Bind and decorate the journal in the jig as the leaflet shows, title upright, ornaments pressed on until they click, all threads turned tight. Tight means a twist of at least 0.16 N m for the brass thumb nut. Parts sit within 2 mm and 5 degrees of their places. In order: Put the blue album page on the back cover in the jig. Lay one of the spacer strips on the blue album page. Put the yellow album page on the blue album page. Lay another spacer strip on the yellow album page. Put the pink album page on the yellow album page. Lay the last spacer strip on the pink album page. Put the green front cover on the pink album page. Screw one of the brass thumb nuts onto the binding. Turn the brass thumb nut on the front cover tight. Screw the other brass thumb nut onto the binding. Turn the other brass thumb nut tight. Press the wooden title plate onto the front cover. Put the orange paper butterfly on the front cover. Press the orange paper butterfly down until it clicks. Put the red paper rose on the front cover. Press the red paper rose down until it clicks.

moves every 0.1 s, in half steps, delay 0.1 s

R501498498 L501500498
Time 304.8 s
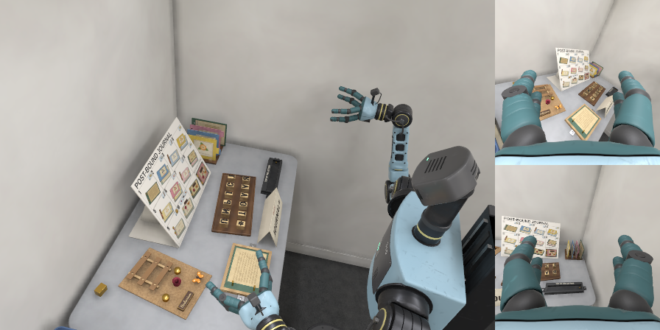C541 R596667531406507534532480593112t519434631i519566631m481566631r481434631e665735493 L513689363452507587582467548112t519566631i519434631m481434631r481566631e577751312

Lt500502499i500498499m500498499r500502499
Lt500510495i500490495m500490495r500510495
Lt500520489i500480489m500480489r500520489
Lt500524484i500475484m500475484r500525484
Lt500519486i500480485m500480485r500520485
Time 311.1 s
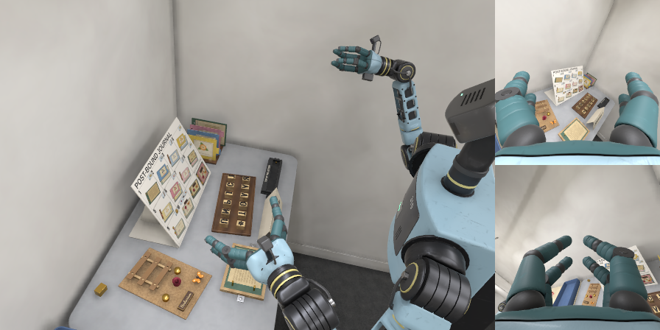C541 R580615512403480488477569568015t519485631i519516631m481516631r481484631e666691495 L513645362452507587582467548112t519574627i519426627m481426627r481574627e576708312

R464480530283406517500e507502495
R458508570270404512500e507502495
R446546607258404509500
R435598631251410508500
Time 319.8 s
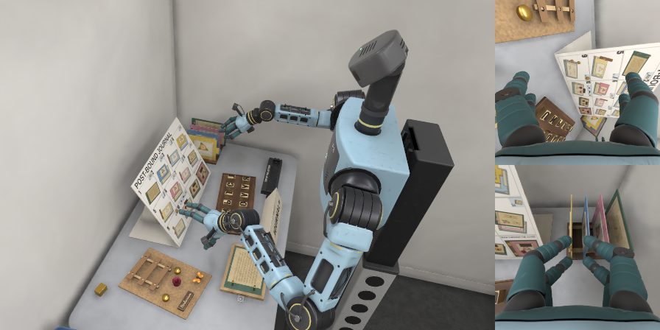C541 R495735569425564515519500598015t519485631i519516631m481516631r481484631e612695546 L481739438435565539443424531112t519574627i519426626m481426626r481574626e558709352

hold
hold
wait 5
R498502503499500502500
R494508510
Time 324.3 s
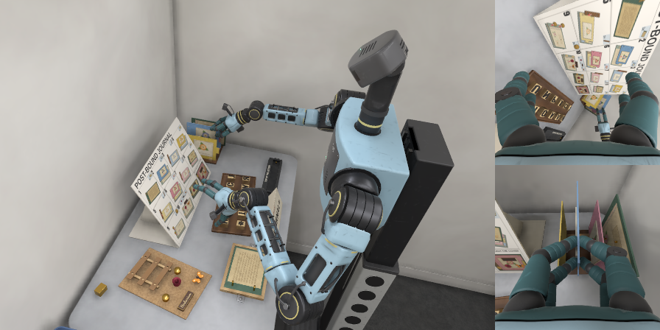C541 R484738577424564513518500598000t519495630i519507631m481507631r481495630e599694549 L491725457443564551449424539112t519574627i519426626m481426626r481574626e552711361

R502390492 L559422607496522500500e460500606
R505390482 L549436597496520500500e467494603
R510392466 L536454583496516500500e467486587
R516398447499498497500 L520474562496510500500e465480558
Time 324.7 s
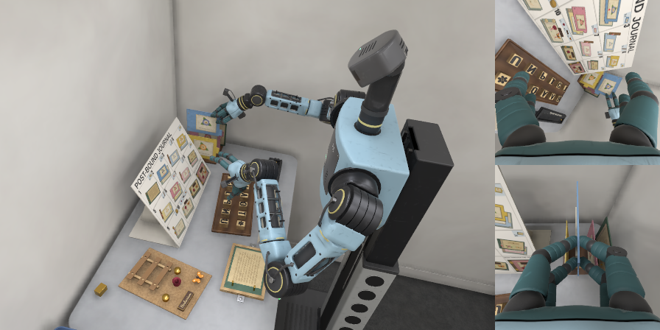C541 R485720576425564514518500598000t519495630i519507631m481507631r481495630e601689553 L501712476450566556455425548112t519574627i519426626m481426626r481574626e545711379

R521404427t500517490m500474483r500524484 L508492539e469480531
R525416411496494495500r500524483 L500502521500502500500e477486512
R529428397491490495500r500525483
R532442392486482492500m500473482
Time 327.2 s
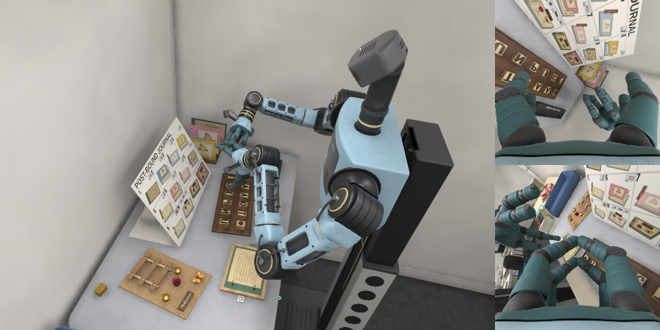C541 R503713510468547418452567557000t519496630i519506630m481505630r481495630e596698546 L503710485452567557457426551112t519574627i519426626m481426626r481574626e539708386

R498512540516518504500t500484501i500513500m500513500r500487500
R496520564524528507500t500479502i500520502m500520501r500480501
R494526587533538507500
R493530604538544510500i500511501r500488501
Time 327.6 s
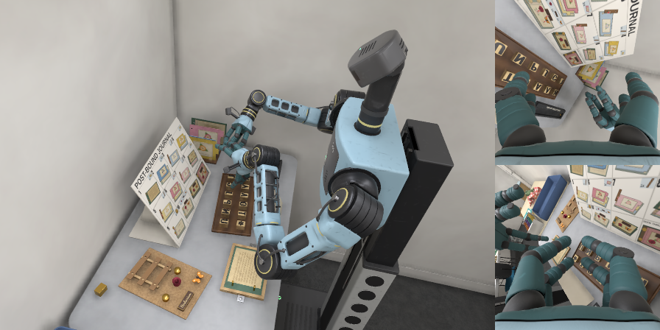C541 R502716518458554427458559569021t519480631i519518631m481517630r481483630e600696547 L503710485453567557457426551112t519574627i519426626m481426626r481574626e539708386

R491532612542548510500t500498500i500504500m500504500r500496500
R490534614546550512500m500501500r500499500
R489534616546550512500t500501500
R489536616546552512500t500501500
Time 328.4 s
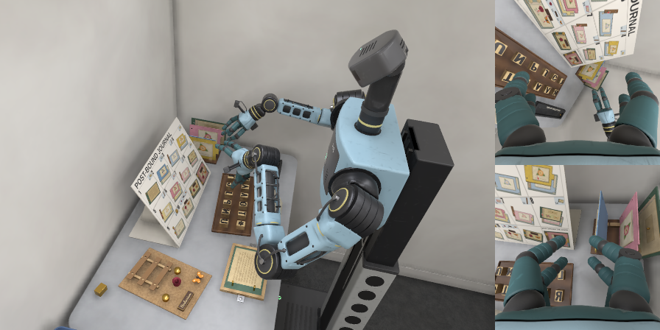C541 R498729559426567494504513599032t519476631i519524631m481524631r481476631e613695546 L503710485452567557457426551112t519574627i519426626m481426626r481574626e539708386

R494540552522524506500
R498534529514514503500
R500522509
R502510501
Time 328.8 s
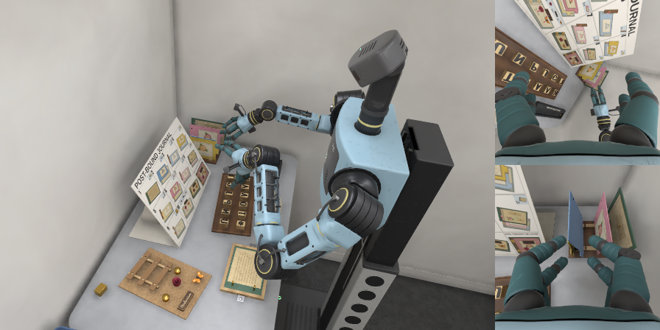C541 R497735569424564513517501599030t519477631i519523631m481523631r481477631e612699542 L503710485452567557457426551112t519574627i519426626m481426626r481574626e539708386

hold
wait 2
R496502495t500505500i500495500m500495500r500504500
R489504491
R479510488t500505500i500495500r500504500
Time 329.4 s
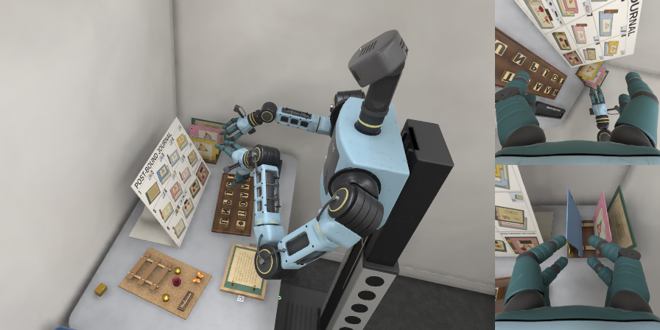C541 R496736569424564513518500598029t519478631i519523631m481523631r481477631e612700541 L503710485452567557457426551112t519574627i519426626m481426626r481574626e539708386

R474514485t500505500i500495500m500495500r500504500
R470514483m500496500r500504500
R471516481t500501500i500499500m500499500r500501500
R475518483500502500500t500506498i500491497m500492497r500508497
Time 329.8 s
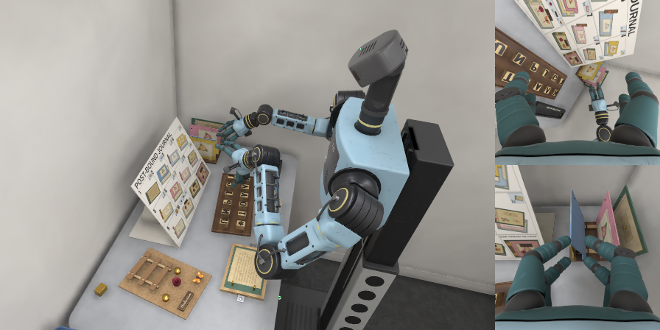C541 R492739567424564514518500598016t519484631i519517631m481517631r481482631e608702540 L503710485452567557457426551112t519574627i519426626m481426626r481574626e539708386

R482522487t500501500i500499500m500499500r500502500
R489526491t500505498i500493498m500493498r500507498
R495528497t500498501i500503501m500502501r500499501
R499522502t500498501m500502501
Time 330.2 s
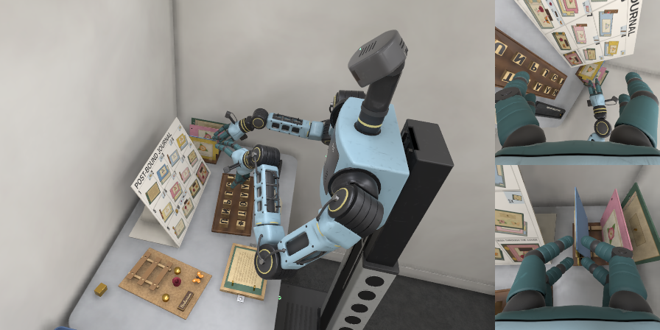C541 R488743565425564514519500598009t519487630i519513630m481513630r481486630e604704538 L503710485452567557457426551112t519574627i519426626m481426626r481574626e539708386

R503514506
R505504512r500498501
R505498515
R506494517e499486518
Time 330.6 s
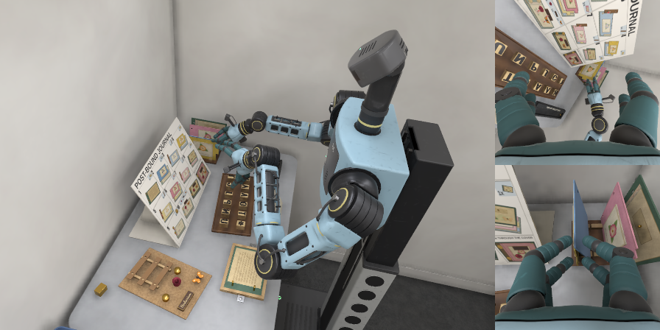C541 R488746566425564514518500598013t519485631i519515631m481515631r481486630e603704537 L503710485452567557457426551112t519574627i519426626m481426626r481574626e539708386

R505492519e499486518
R505494519
R505496519
R504498521
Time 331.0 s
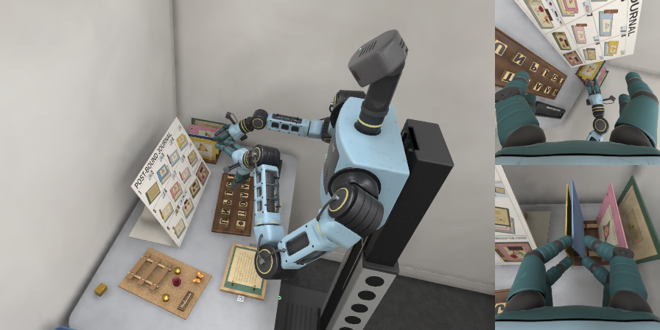C541 R489745569425564514518500598013t519485631i519515631m481515631r481485631e603702540 L503710485452567557457426551112t519574627i519426626m481426626r481574626e539708386

R504500521
R504500516
R505502512
R505500507
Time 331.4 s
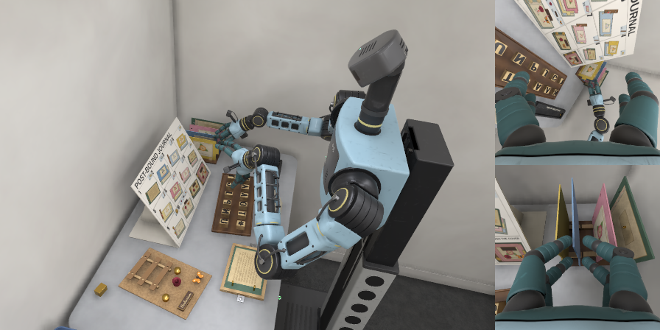C541 R489746573425564514518500598013t519485631i519515631m481515631r481485631e603701541 L503710485452567557457426551112t519574627i519426626m481426626r481574626e539708386

hold
R503498499
hold
hold
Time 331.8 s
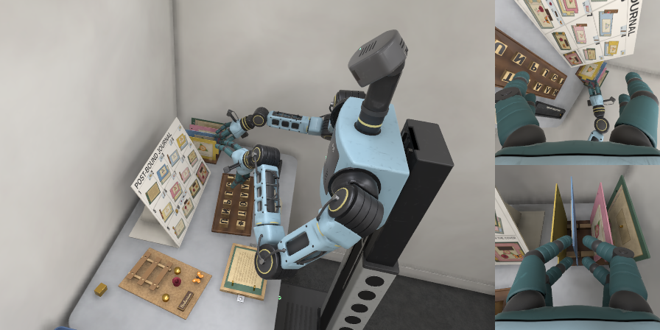C541 R490746574425564514519500598013t519485631i519515631m481515631r481485631e603701542 L503710485452567557457426551112t519574627i519426626m481426626r481574626e539708386

R499500497
R495502497
R489504499
R484504500
R479502500
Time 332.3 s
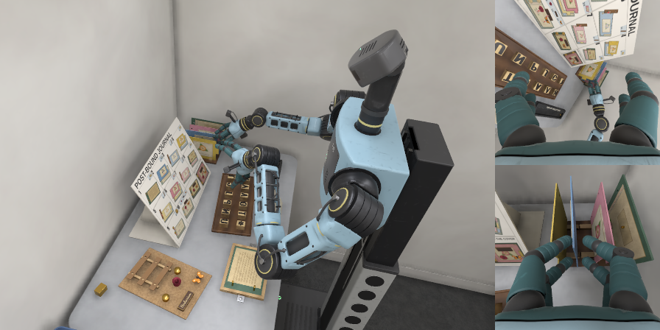C541 R488747575425564514519500598013t519485631i519515631m481515631r481485631e602701542 L503710485452567557457426551112t519574627i519426626m481426626r481574626e539708386

R478502502
R481500501
R486500501
R492498498
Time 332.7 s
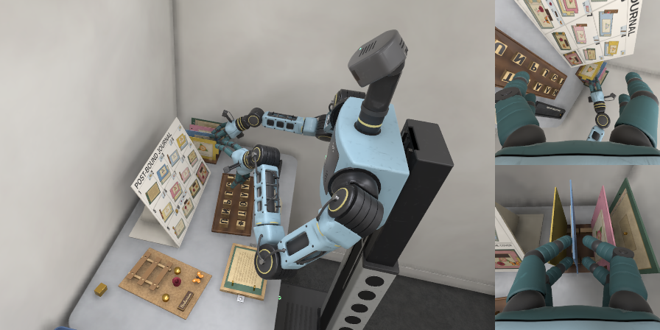C541 R484747575425564514519500598013t519485631i519515631m481515631r481485631e598701542 L503710485452567557457426551112t519574627i519426626m481426626r481574626e539708386

hold
hold
hold
Rt500505500i500496500m500496500r500504500
hold
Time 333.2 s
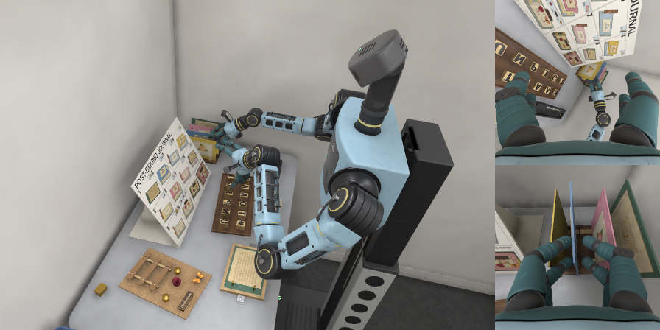C541 R484747575425564514519500598013t519485631i519515631m481515631r481485631e597701541 L503710485452567557457426551112t519574627i519426626m481426626r481574626e539708386

Rt500506500m500496500r500505500
Rt500506499i500496500m500496500r500505500
Rt500506499i500496500m500496500r500505500
Rt500504500i500496500m500496500r500505500
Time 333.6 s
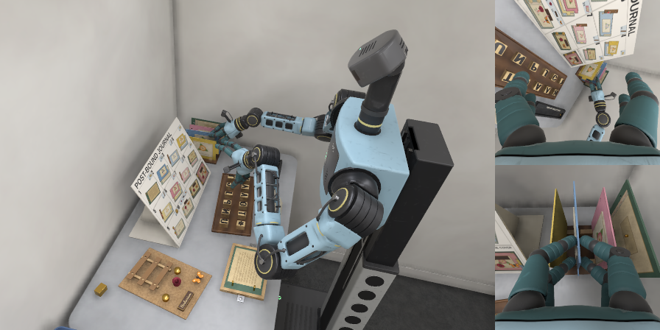C541 R484747575425564514519500598002t519493631i519511631m481510631r481490631e597702541 L503710485452567557457426551112t519574627i519426626m481426626r481574626e539708386

Rt500499500i500501500m500495500r500505500
Rt500503498i500494497m500494497r500505497
Rt500511494i500482491m500483491r500516491
Rt500519490i500472484m500474483r500526483
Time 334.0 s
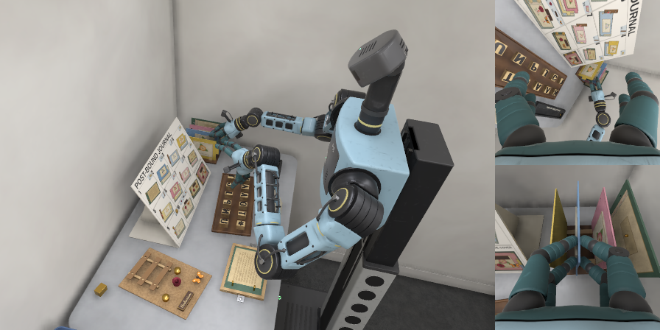C541 R484747575425564514519500598000t519494631i519510631m481508631r481493631e597701541 L503710485452567557457426551112t519574627i519426626m481426626r481574626e539708386

Rt500519489i500471482m500472482r500528481
hold
R501496498r500527482
R501492498
R501486498
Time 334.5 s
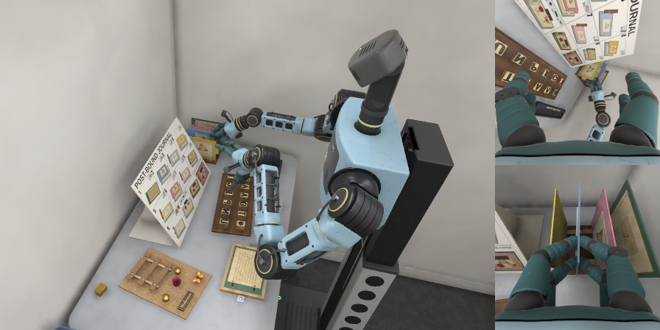C541 R484747575425564514519500598000t519496630i519508630m481506630r481494630e597702541 L503710485452567557457426551112t519574627i519426626m481426626r481574626e539708386

R501478498
R504476498
R502478497
R502484497
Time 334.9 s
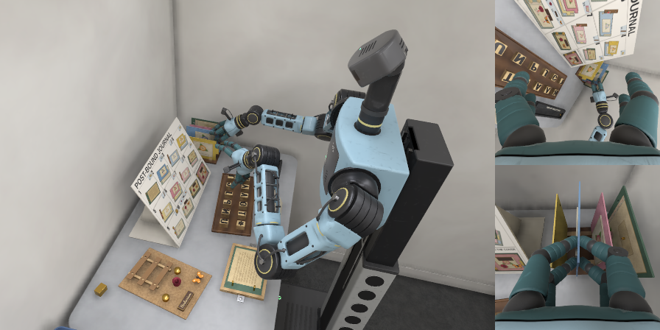C541 R484744575425564514519500598000t519496630i519508630m481506630r481494630e597701542 L503710485452567557457426551112t519574627i519426626m481426626r481574626e539708386

R501490498
hold
hold
hold
R501486498
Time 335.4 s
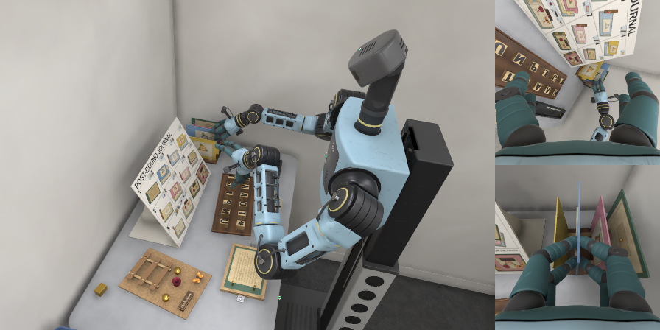C541 R484743575425564514519500598000t519496630i519508630m481506630r481494630e597701542 L503710485452567557457426551112t519574627i519426626m481426626r481574626e539708386

R501470498
R501444498
R504424498
R502406497
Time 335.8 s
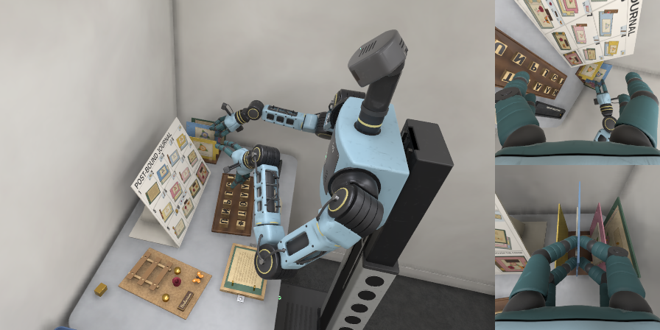C541 R483737575425564514519500598000t519496630i519508630m481506630r481494630e598700543 L503710485452567557457426551112t519574627i519426626m481426626r481574626e539708386

R503394495e504470530
R504388484
R510388471501498498500
R517394450
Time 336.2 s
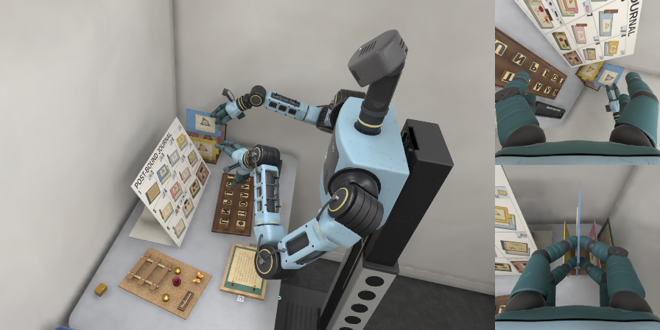C541 R484719574425564514519500598000t519496630i519508630m481506630r481494630e599696547 L503710485452567557457426551112t519574627i519426626m481426626r481574626e539708386

R521398431499496497500
R527408412496494495500
R531420400492490493500
R535438391486482492500
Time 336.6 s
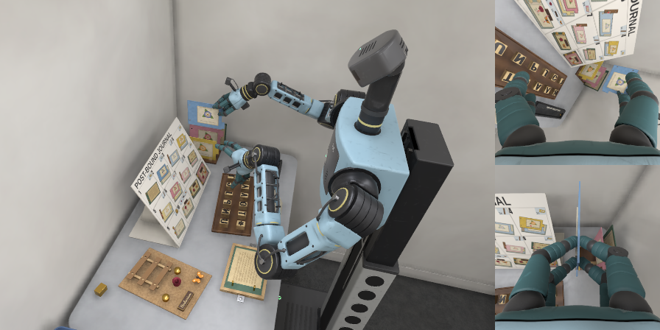C541 R488702562426566512516500599000t519496630i519508630m481506630r481494630e600692550 L503710485452567557457426551112t519574627i519426626m481426626r481574626e539708386

R535456386479474493500
R535474386471466490500
R534488393465462489500
R531502400460458489500e499508493
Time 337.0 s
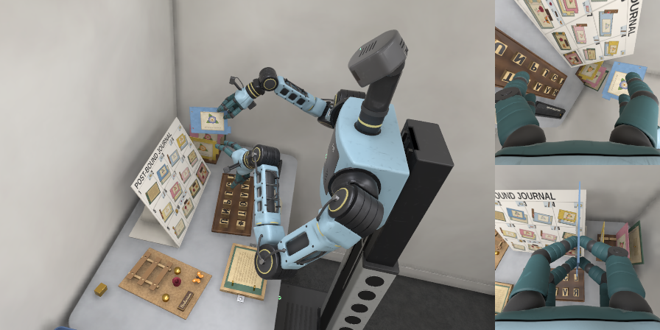C541 R494695543429570493502512599000t519496630i519508630m481506630r481494630e600692551 L503710485452567557457426551112t519574627i519426626m481426626r481574626e539708386

R528512410458456490500
R525522420457454491500
R522530425456452493500
R520542429456452493500
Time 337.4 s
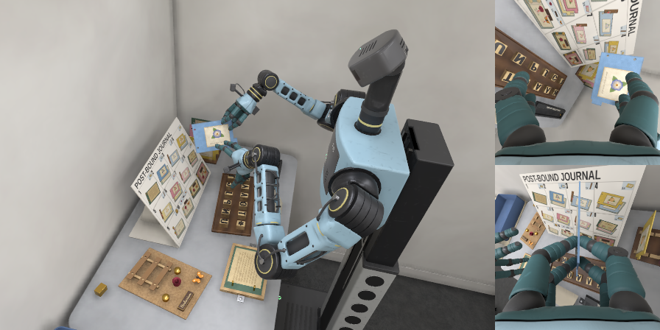C541 R498698527440569459479536591000t519496630i519508630m481506630r481494630e600694549 L503710485452567557457426551112t519574627i519426626m481426626r481574626e539708386

R520552429456454493500
R519560435458458492500
R518560441463462493500
R515550453471470495500
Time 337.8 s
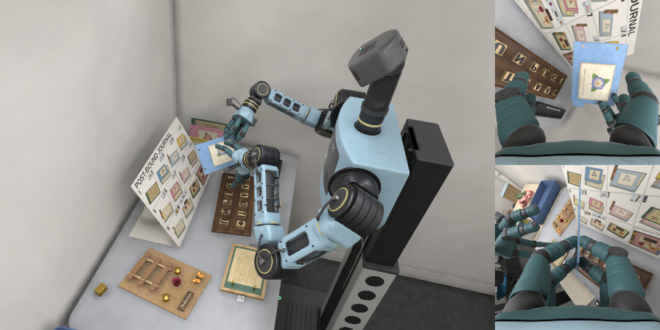C541 R502707515458556429459558570000t519496630i519508630m481506630r481494630e598699544 L503710485452567557457426551112t519574627i519426626m481426626r481574626e540708386

R511536465480480495500
R507520479489488499500
hold
hold
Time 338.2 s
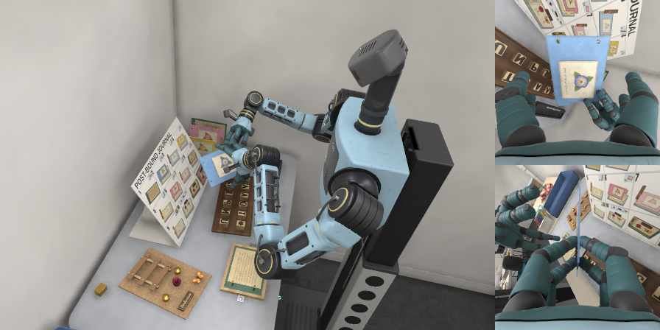C541 R504713509468548418453567557000t519496630i519508630m481506630r481494630e595702541 L503710485452567557457426551112t519574627i519426626m481426626r481574626e540708386

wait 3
R501500498
hold
R503500499
hold
hold
R501498498
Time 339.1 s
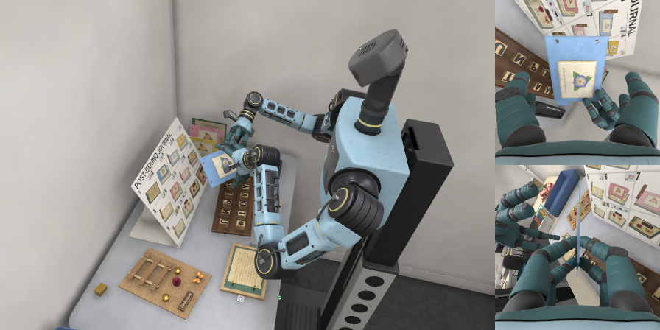C541 R504713510468548418452567557000t519496630i519508630m481506630r481494630e595702541 L503710485452567557457426551112t519574627i519426626m481426626r481574626e540708386

hold
L500502500
L494508506500502500500
L488516514499502497500
L483526522499504495500
L480532528
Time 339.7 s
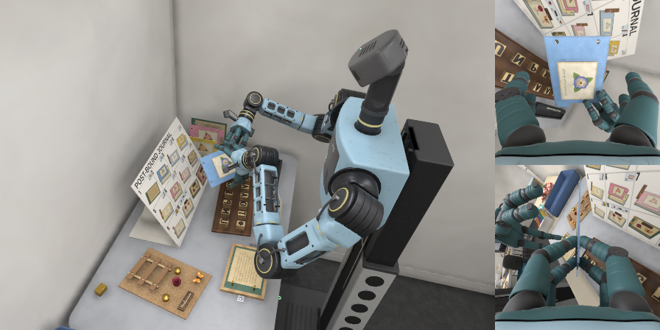C541 R504713510468548418452567557000t519496630i519508630m481506630r481494630e595702541 L502711486453567557457426552112t519574627i519426626m481426626r481574626e539707387

L479534529500502496500
L481532526499502497500
L484526521
L488520514
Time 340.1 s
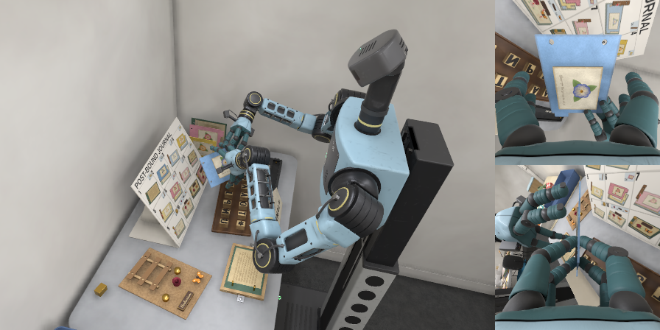C541 R504713510468548418452567557000t519496630i519508630m481506630r481494630e595702541 L498717492456569557456428553112t519574627i519426626m481426626r481574626e538706390

L492514509
L496508507
hold
hold
